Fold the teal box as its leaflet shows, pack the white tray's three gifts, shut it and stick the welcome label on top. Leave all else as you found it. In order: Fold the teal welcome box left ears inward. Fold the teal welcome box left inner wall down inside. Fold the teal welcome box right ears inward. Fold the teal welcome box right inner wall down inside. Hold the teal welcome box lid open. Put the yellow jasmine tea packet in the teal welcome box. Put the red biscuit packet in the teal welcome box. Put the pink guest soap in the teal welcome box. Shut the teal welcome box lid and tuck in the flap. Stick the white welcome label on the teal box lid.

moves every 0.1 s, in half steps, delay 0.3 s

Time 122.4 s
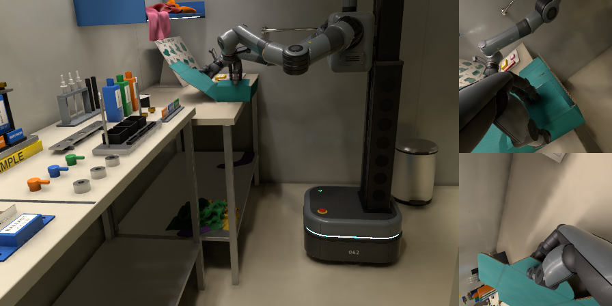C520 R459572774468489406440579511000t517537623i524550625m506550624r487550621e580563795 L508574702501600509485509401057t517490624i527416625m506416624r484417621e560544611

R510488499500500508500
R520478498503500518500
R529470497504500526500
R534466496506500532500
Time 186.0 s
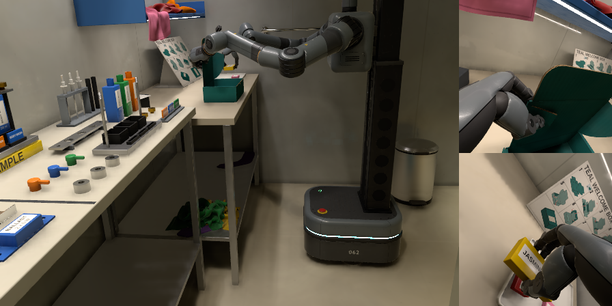C520 R500571821502596528401499511050t516514623i527581625m506580625r485578621e607552825 L470553713515557581598500481001t516466623i524449624m506449623r487449620e557547616

R540490381499498498500
R537490377
R527492378
R512496379
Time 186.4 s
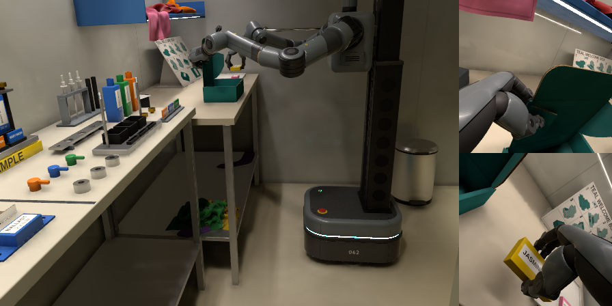C520 R509569796502596528401499511050t516514623i527581625m506580625r485578621e606555823 L470553713515557581598501481001t516466623i524449624m506449623r487449621e557547616

R493500377
R478504377499498498500
R470506377499498496500
R465506381
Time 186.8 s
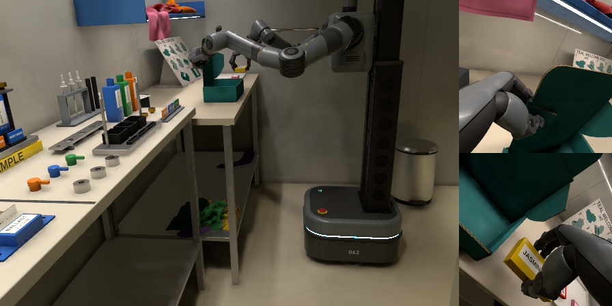C520 R513568769502596528401499511050t516514623i527581625m506580625r485578621e596559816 L470553713515557581598501481001t516466623i524449624m506449623r487449621e557547616

R452506392
R440510410
R435522432e461478441
R441532458
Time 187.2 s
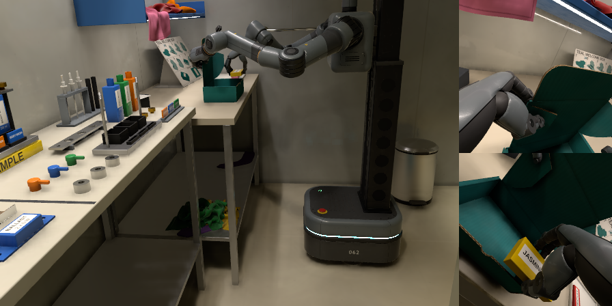C520 R506569743503596528401501510050t516514623i527581625m506580625r485578621e579559798 L470553713515557581598501481001t516466623i524449624m506449623r487449621e557547616

R459536481
R479532494
R492520500
hold
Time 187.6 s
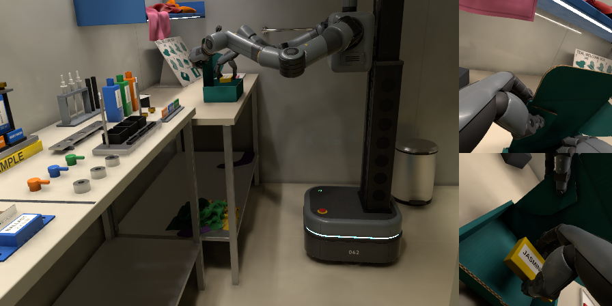C520 R494574730503596528401500510050t516514623i527581625m506580625r485578621e570554784 L470553712515557581598501481001t516466623i524449624m506449623r487449620e557547616

hold
hold
hold
hold
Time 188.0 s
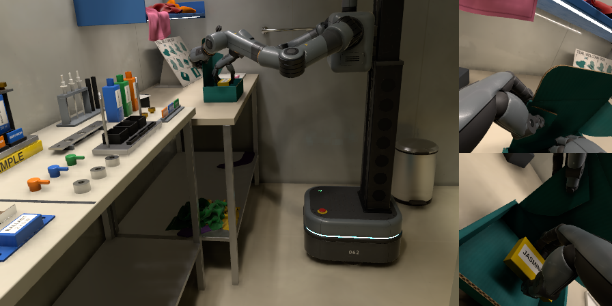C520 R492577730503596528401500510050t516514623i527581625m506580625r485578621e570555783 L470553712515557581598501481001t516466623i524449624m506449623r487449620e557547616

R501500502
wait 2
R500502500
R501512502
R501528502500498500500
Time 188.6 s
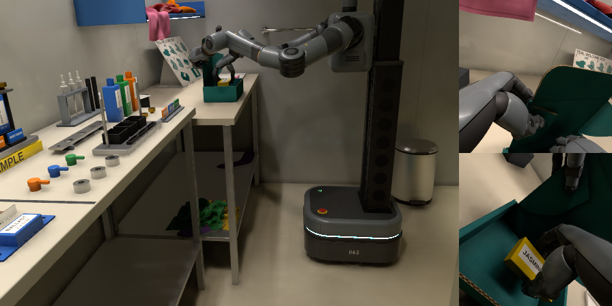C520 R492577730503596528400500510050t516514623i527581625m506580625r485578621e570556783 L470553712515557581598501481001t516466623i524449624m506449623r487449620e557547616

R503546501500496500500
R502558499
R502556499500498500500
R502544499
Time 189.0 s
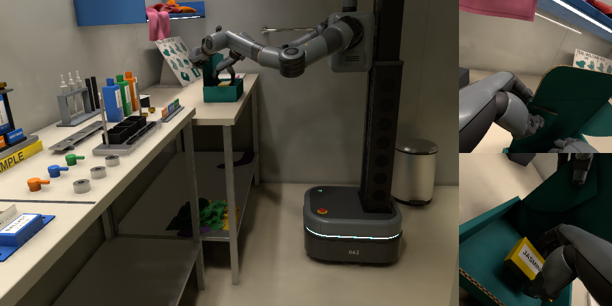C520 R492581730502596528400500509050t516514623i527581625m506580625r485578621e571557784 L470553712515557581598501481001t516466623i524449624m506449623r487449620e557547616

R502530499
R500514500
R500514500 Lt504469486i498518490
R500514500 Lt503476491i499514493m500515490r500502499
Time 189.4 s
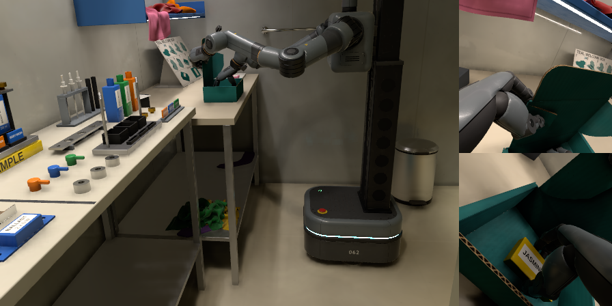C520 R492592730502596528400499507050t516514623i527581625m506580625r485578621e574561784 L470553712515557581598501481001t516466623i524449624m506449623r487449620e557547616

Lt503472488i499516492m500516489
Lt503475490i499514493m500515490
Rt500510499i500496500m500496499r500499501 Lt504470487i498518491m500516489r500503499
Rt500503500i500499500m500499500r500500501 Lt504466485i498520490m500517488
Rt500499500i500501500m500501500r500501500
Rt500499500i500502500m500502500r500501499
Rt500499500i500503500m500502500r500502499 Lr500504498
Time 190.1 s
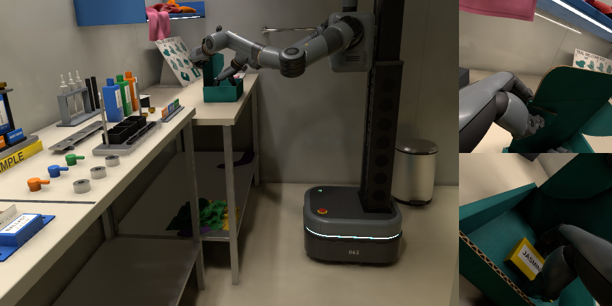C520 R492592730500596528400498508050t516514623i527580624m506580625r485578621e574562784 L470553712515557581598501481001t516467623i524449624m506449623r487449620e557547616

Rt500499500i500504500m500503500r500503500
Rt501495500i501508501m500506500r499507500
Rt501493500i501511501m500506500r499508500
R500514500i501513501
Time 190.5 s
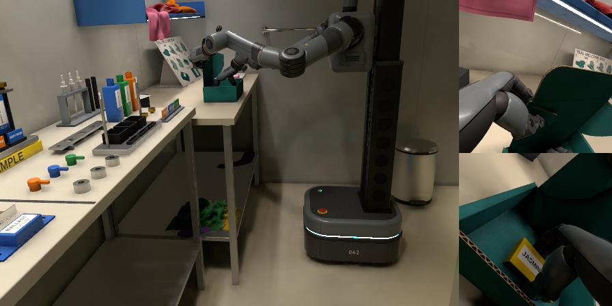C520 R492592730500596528400498508054t516511624i527581624m506581625r484579620e574562784 L470553712515557581598501481001t516467623i524449624m506449623r487449621e557547616

Rt500498500i501514500m500502500
Ri501514499
Ri501514499
hold
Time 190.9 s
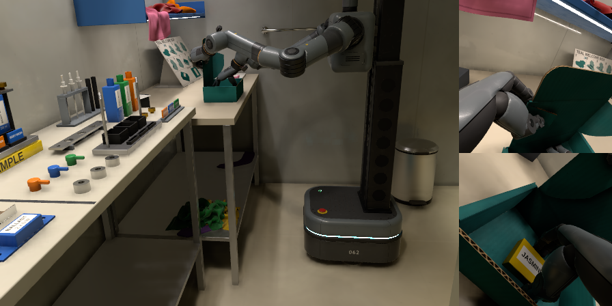C520 R493592730500596528400498507064t517505624i527583625m506588625r484587620e574562784 L470553712515557581598501481001t515467623i524449624m506449623r487449620e557547616

Ri501510499
R499512503
R497502503
R499486503i501505499
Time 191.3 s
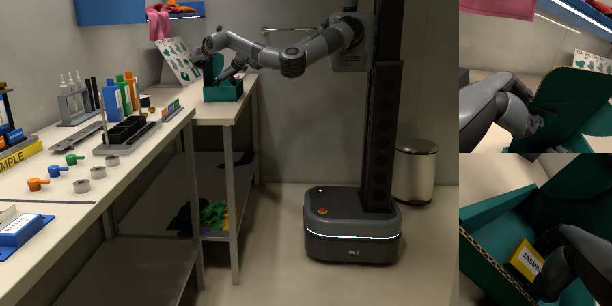C520 R493592730500596528400498507068t517505624i528591625m506588625r484588620e574562784 L470553712515557581598501481001t515467623i524450624m506449623r487449620e557547616

R501458502i500501500e489478504
R507430502i499493501 Lt504470487i498517491r500502499
R520418511i499491501 Lt504471488m500516489
R534422523497500499500r500500501 Lt503477491i499514493m500513491r500501500
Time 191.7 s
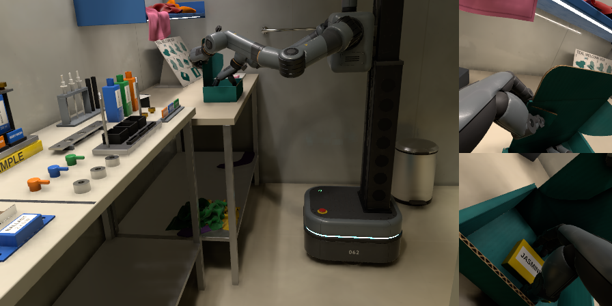C520 R493590730502596528400500507072t517505624i528598624m506588625r484588620e574562784 L470553712515557581598501481001t516467623i524449624m506449623r487449620e557547616

R553436548496500499500i500496500 Li499513494
R565454574496500501500
R560472599494502500500e557512583 Lt503475490i499515493m500514491r500502499
R546484614494502500500e569508587 Lt503471488i499517492m500515490r500503499
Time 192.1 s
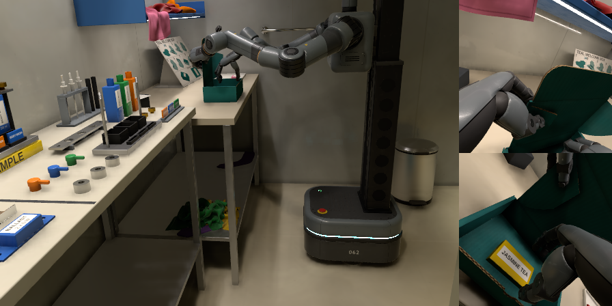C520 R498573733502596526400500507067t517505624i527589625m506588625r484588621e573557787 L470553712515557581598501481001t516467623i524449624m506449623r487449621e557547616

R534492623494502500500e579506584 Lt504467485i498519490m500516489r500503498
R526496630494504500500e585504576 Lt504466484i498520490m500517489
R515498627492504500500e581498565
R501500625492502500500
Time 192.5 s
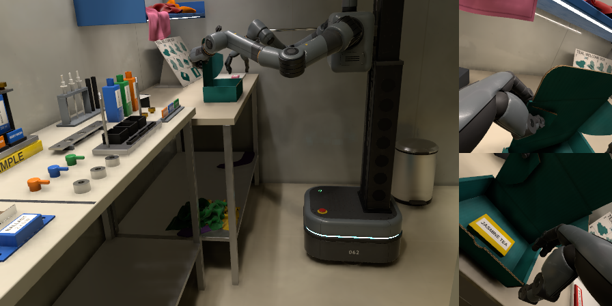C520 R510568755501598522400499508067t517505624i527588625m506588625r484588621e584559804 L470553712515557581598501481001t516467623i524449624m506449623r487449621e557547616

R482506623492502500500
R465512622492504500500
R456514621492504502500 Lt504469487i498518491m500516489r500502499
R453514619492502502500 Lt504468485i498518490
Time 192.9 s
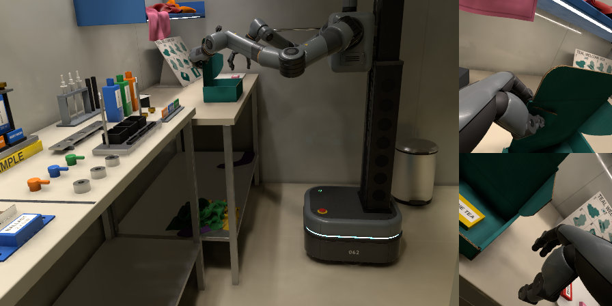C520 R512568782501599515400500510067t517505624i527588625m506588625r484588621e602559819 L470553712515557581598501481001t516467623i524449624m506450623r487449620e557547616

R453514619490502503500 Lt504466484i498520489m500517488
R451514620490504503500
R453516617492504502500 Li498519490
R455514610492502502500
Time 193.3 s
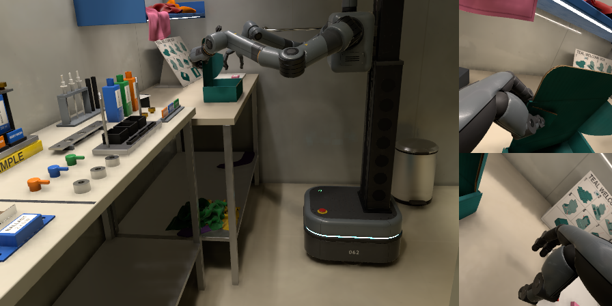C520 R502570808501600508401500511067t517505624i527588625m506588625r484588621e608557823 L470553712515557581598501481001t516467623i524450624m506450623r487449620e557547616

R465510584494502502500
R476508558496502501500
R487506527
R494502508
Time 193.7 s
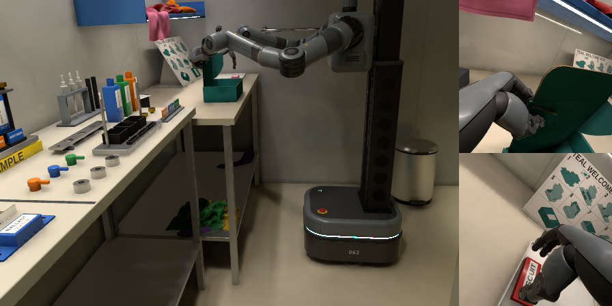C520 R493573833500600501401500513067t517505624i527588625m506588625r484588621e604554823 L470553712515557581598501481001t516467623i524450624m506450623r487449620e557547616

hold
hold
hold
hold
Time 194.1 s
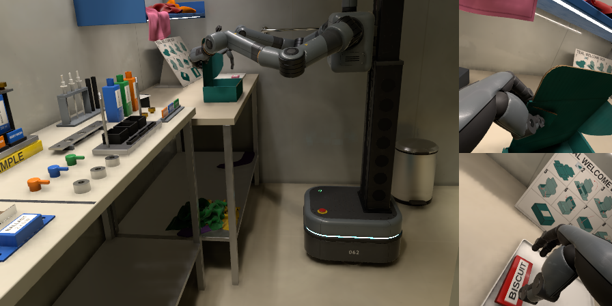C520 R491574838500600500401500514067t517505624i527588625m506588625r484588621e600552822 L470553712515557581598500481001t516467623i524450624m506450623r487449620e557547616

Rt500499500i500502500m500501500
Rt500489500i501513497m500508499r500503499
Rt500474495i503527491m500522495r499514497
Rt500467488i504535484m500532489r497528492
Rt501470484i503525487m500531486r497531489
Ri502516490m500519490r497527486
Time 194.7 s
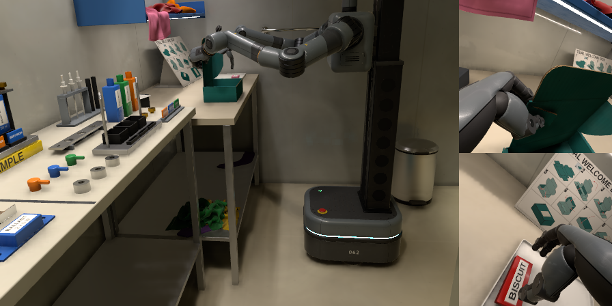C520 R491574838500600500401500514072t516502624i528592624m506590624r484589621e600552822 L470553712515557581598500481001t516467623i524450624m506450623r487449620e557547616

Ri501507495m500512492
Rr499509494
hold
R500504500500498500500t499504505i499495505m500495505r500496504
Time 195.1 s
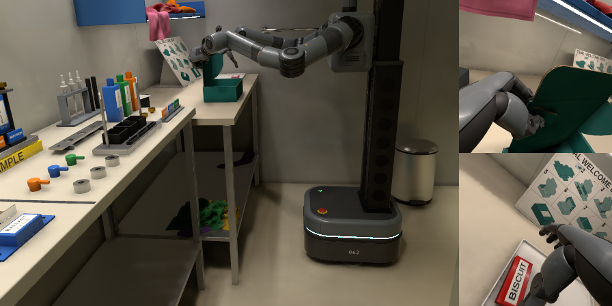C520 R491574838500600500401500514096t518475616i531626609m506625611r480622610e600552822 L470553712515557581598500481001t516467623i524450624m506450623r487449620e557547616

R502516499500496500500t500510508i499489509m500488510r501489509
R502530499500492500500i498487510m500488510r501487510
R502538499500490500500t500504501i499493505m500494504r501494504
R503536501500490500500i499495503m500495503r501495503
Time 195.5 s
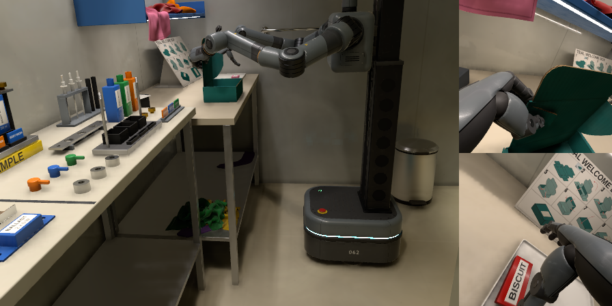C520 R491574838500600500401500513096t517466610i532629607m506630608r480630605e600552822 L470553712515557581598500481001t516467623i524449624m506450623r487449620e557547616

R502526499500494500500t500502501i500497502
R500514500
R500508500t499501500i500501500m500499500r500499501
R500512500t499503501i500498501m500498501
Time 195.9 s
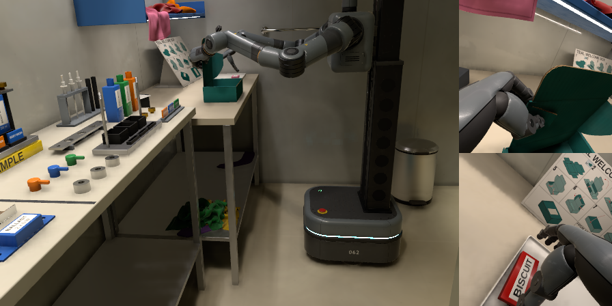C520 R491581838500600500400500507096t517475616i530617616m506619617r481618614e601554821 L470553712515557581598500481001t516467623i524450624m506450623r487449620e557547616

R502524499t500501500i500499500m500501500
R502534499t500503502i500497502m500499501
R500538500t500500499i500501500m500501500
R498534501
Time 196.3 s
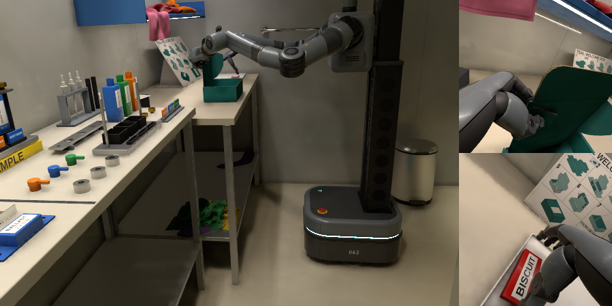C520 R491584838500600500400500506096t517477617i530616618m506616619r481616616e602555821 L470553712515557581598500481001t516467623i524450624m506450623r487449620e557547616

R500526500t500499499i500501499
R500514500
R500506500
hold
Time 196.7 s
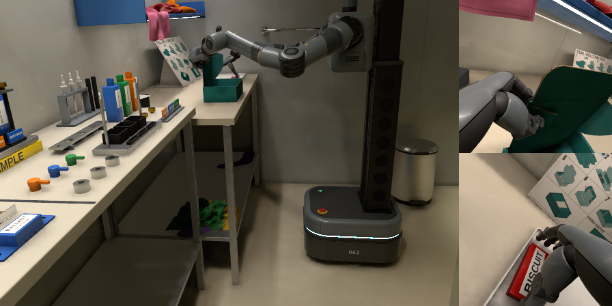C520 R491591838500600500400500506096t517479617i530615619m506616619r481616616e602558820 L470553712515557581598500481001t516467623i524450624m506450623r487449620e557547616

hold
Rt500502501i500499501m500498501r500499501
Rt500507504i499493504m500492504r501493504
Rt500511506i499488506m500487505r501488505
Rt500509504i499488505m500487504r501488504
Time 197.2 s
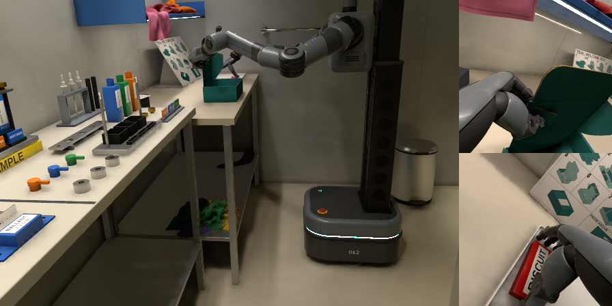C520 R491593838500600500400500506096t517478617i530615618m506616619r481616616e603559820 L470553712515557581598500481001t516467623i524450624m506450623r487449620e557547616

Rt500502501i499489503m500488502r501490502
Ri500503499m500490502r501493501
Rt500506502i501504499m500503500r500501500
Rt500513504i500502500m500504500
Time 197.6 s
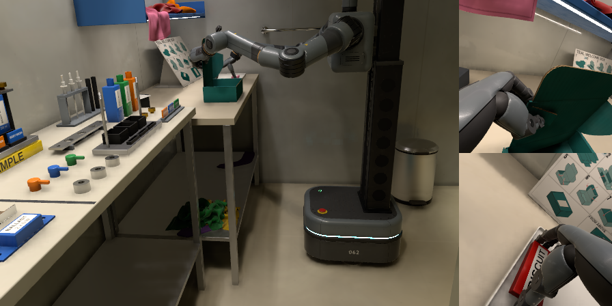C520 R491593838499600501400499506096t517486621i529604624m506607623r482604621e603559820 L470553712515557581598501481001t516467623i524450624m506450623r487449620e557547616

Rt500519504i499491503m500497501r500499500
Rt500515504i499489504m500494502r500497500 Lt504471488i498517492m500516489
Rt500512503m500492502 Lt503477492i499513494m500514491r499501500
Ri499488504 Lt504473489i499516492m500515490
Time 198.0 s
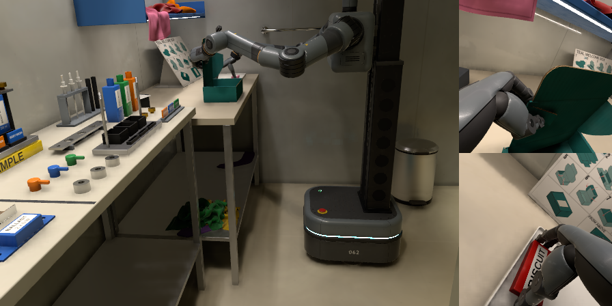C520 R491593838499600501400499506096t517490623i529608623m506607624r482603621e603559820 L470553712515557581598501481001t516467623i524450624m506450623r487449620e557547616

Rt502512503i499489503m500494501 Lt504469487i498518491r500502499
Ri499490503m500496501 Lt505465484i498520490m500517489r500503499
hold
Lm500517488r500503499
R503508501 Li498520489
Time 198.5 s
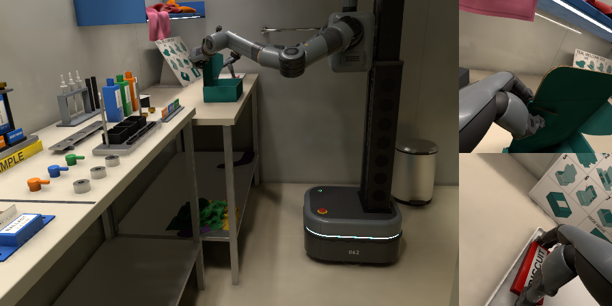C520 R491592838499600500400499506096t516490623i529605624m506603625r483600621e603559820 L470553712515557581598501481001t516467623i524450624m506450623r487449620e557547616

R503500501
R503490501
R500464500
R499438498500498500500e495472512
R505428482500494500500
R513432462500488500500
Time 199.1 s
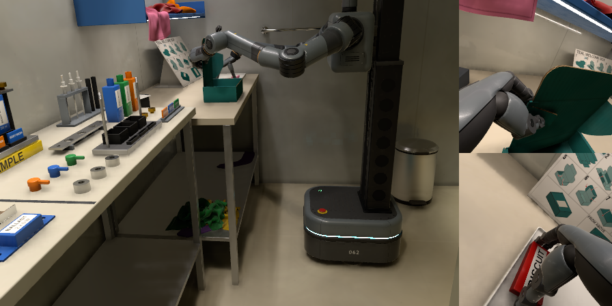C520 R491591838500600500400500506096t517490623i529605624m506603625r483600621e603558820 L470553712515557581598501481001t516467623i524450624m506450623r487449620e557547616

R525448433500480500500
R537468409500472500500
R542480393499468498500
R543482388499466498500
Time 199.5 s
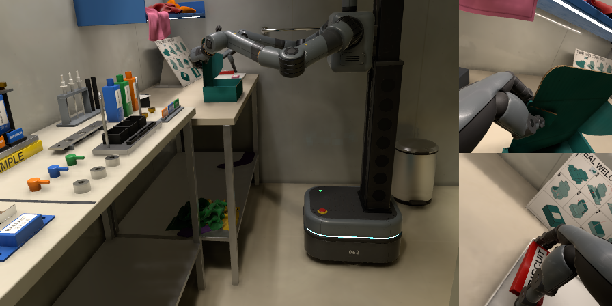C520 R493578834500600500400500501096t517490623i529605624m506603625r483600621e603553823 L470553712515557581598501481001t516467623i524450624m506450623r487449620e557546616

R544482386500464500500
R546484385498464501500
R544484386497464499500
R541484384497466499500
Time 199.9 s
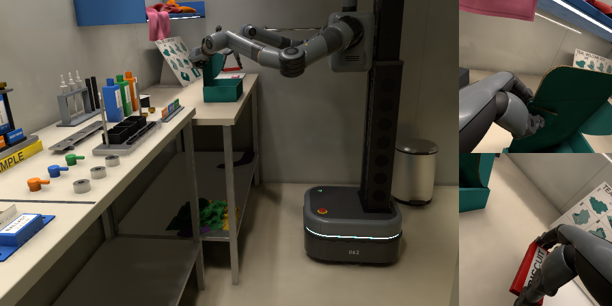C520 R501572812500600501402500479096t517490623i529605624m506603625r483600621e609555824 L470553712515557581598500481001t516467623i524450624m506450623r487449620e557546616

R530486382497466499500
R518492381499468498500
R500498380500470500500
R484502381498474501500t502515503i500492502m500498499
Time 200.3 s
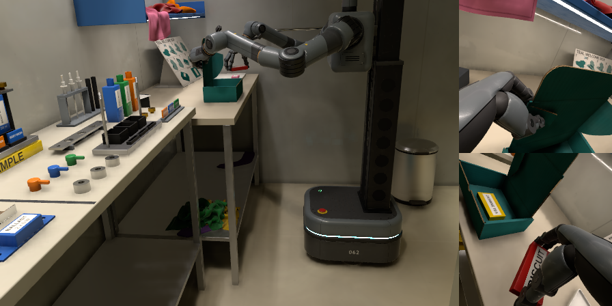C520 R511569787500600501411500454096t517490623i529605624m506603625r483600621e610558824 L470553712515557581598501481001t516467623i524450624m506450623r487449620e557546616

R475504380498476501500
R471504381498476501500
R458504392498480501500t500514503i500494502m500494501r500499500
R443504405498486501500i501502500m500488501r500495500
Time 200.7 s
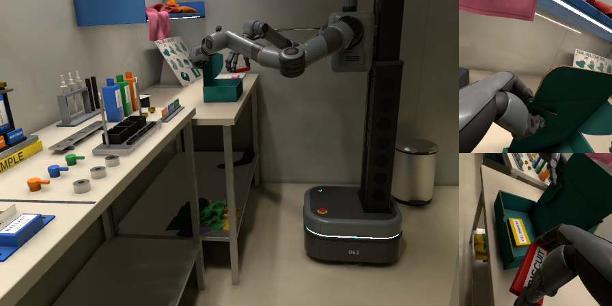C520 R511568762500600501423501436096t517490623i529605624m506603625r483600621e600559818 L470553712515557581598501481001t516467623i524450624m506450623r487449620e557547616

R438514427498492501500
R439526452
R455532476t499509501i500498500m500500501r500496501
R477532493t499509500i500497500m500502500
